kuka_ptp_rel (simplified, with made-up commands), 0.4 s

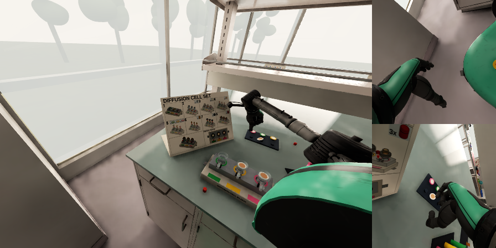R joints 35 75 -21 73 39 -91 45, 401 -690 954, -37 -5 -93, 40 -91 -12, 25, tips 17 19 106, 16 75 107, 6 43 75, -10 40 66, -22 39 60. L joints -24 9 0 59 3 0 -4, 131 312 419, -13 16 -98, -99 7 14, 96, tips 15 12 123, 21 -106 124, 4 -106 125, -13 -107 122, -28 -104 102. Torso joints 269. Base. Head -32 28. Camera 121 -48 1344, 70 -47 -54, -53 -85 5

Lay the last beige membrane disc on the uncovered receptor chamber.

R: PTP_REL {A1 3.93, A2 -4.11, A3 -2.44, A4 -17.27, A5 -3.74, A6 12.34, A7 -17.05}
L: PTP_REL {A1 0.01, A2 0.05, A3 -0.05, A4 -0.06, A5 0.04, A6 0.07, A7 0.04}
